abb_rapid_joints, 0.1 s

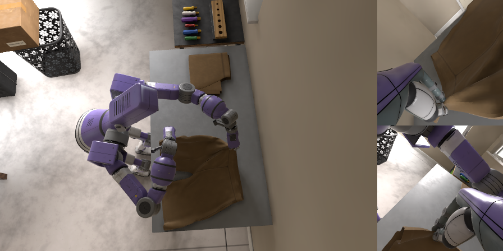R joints 125 45 -76 130 114 -63 -19, 330 -6 179, -1 5 -100, -23 97 5, 0, tips 14 39 124, 22 48 125, 3 48 124, -13 47 122. L joints 111 15 -61 52 83 -69 -45, 692 30 94, 16 6 -99, -31 95 1, 0, tips 15 -39 124, 21 -55 126, 1 -51 125, -12 -47 122. Torso joints 327. Base. Camera 544 -404 1627, -7 32 -95, 98 17 -2
T_ROB_R: MoveAbsJ [125.2,44.8,-75.7,129.7,113.6,-63.0,-19.0], vmax, fine, tool0;
T_ROB_R: g_MoveTo 0.0;
T_ROB_R: Set_thumb [14.1,38.8,123.9];
T_ROB_R: Set_index [21.6,48.5,125.0];
T_ROB_R: Set_middle [2.9,47.9,124.4];
T_ROB_R: Set_ring [-13.0,47.2,121.6];
T_ROB_L: MoveAbsJ [111.2,15.0,-61.3,52.2,82.7,-69.0,-45.5], vmax, fine, tool0;
T_ROB_L: g_MoveTo 0.0;
T_ROB_L: Set_thumb [15.4,-38.7,124.3];
T_ROB_L: Set_index [21.4,-54.5,126.4];
T_ROB_L: Set_middle [1.3,-51.1,125.1];
T_ROB_L: Set_ring [-12.4,-47.1,121.9];
Set_torso [327.1];
Set_base [0.0,0.0,0.0];

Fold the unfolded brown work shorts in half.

T_ROB_R: MoveAbsJ [125.3,45.2,-75.7,129.6,114.2,-63.2,-19.5], vmax, fine, tool0;
T_ROB_R: Set_thumb [21.7,81.1,97.9];
T_ROB_R: Set_index [17.9,22.9,110.0];
T_ROB_R: Set_middle [5.7,36.3,117.4];
T_ROB_L: MoveAbsJ [111.3,14.9,-61.3,52.1,82.7,-69.0,-45.3], vmax, fine, tool0;
T_ROB_L: Set_thumb [21.4,-81.6,97.9];
T_ROB_L: Set_index [18.4,-25.4,111.2];
T_ROB_L: Set_middle [5.2,-38.7,118.4];
Set_base [0.0,-0.1,0.0];
